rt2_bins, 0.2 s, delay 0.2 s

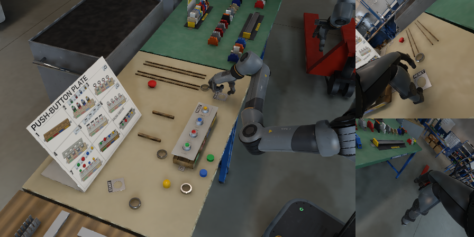R 441 -430 152, 0 0 -100, 58 -82 0, 96, tips 17 -13 122, 29 106 123, 6 107 125, -18 107 121. L 644 50 30, 0 0 -100, -89 -45 0, 38, tips 17 -9 116, 27 -84 117, 6 -43 74, -13 -41 67. Base. Camera 20 1018 991, 48 -52 -71, -74 -67 0

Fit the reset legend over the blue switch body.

0 128 128 128 128 128 128 0 128 128 128 128 128 128 128 128 128 128 128 128 128 128 126 127 127 129 152 128 128 128 128 128 128 128 128 128 128 128 128 128 128 128
